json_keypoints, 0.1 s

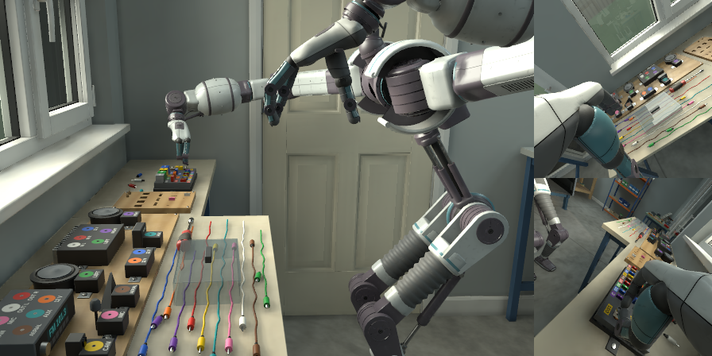R 759 -381 55, -2 6 -100, -16 99 7, 0, tips 25 45 134, 27 68 136, 8 55 81. L 362 582 369, 0 0 -100, -100 0 0, 119, tips 22 14 152, 30 -130 154, 6 -130 154. Base. Camera 445 1503 487, 0 -97 -25, -100 0 0
{"right": {"points": [762.2, -388.7, 174.8, 760.8, -391.1, 54.4, 757.6, -371.4, 55.7], "thumb": [24.9, 45.2, 133.7], "index": [27.4, 67.7, 135.8], "middle": [8.4, 54.8, 80.9]}, "left": {"points": [362.2, 582.3, 489.2, 292.5, 582.2, 369.3, 431.5, 581.6, 369.1], "thumb": [21.5, 13.6, 151.9], "index": [29.9, -129.7, 153.6], "middle": [5.8, -130.2, 154.5]}, "base": [0.0, 0.0, 0.000]}

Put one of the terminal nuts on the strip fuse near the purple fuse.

{"right": {"points": [763.2, -388.9, 168.2, 761.9, -391.3, 47.8, 758.7, -371.5, 49.1], "thumb": [25.5, 48.6, 132.3], "index": [28.5, 63.6, 133.5], "middle": [8.4, 55.0, 80.4]}, "left": {"points": [362.1, 582.3, 489.3, 292.4, 582.2, 369.4, 431.4, 581.6, 369.2]}, "base": [-0.1, 0.0, 0.000]}
